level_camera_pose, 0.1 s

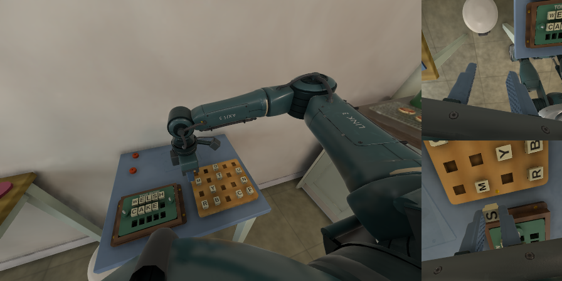R -69 397 284, 1 100 -1, 30 -1 -95, 21. L -411 209 117, -1 100 0, 100 1 -3, 44. Base. Camera 493, 0 65 76, 100 0 0
R483599321501600499530499405021 L397552279499600500600501497044 B500500500

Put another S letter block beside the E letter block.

R472600313501600499530499405015
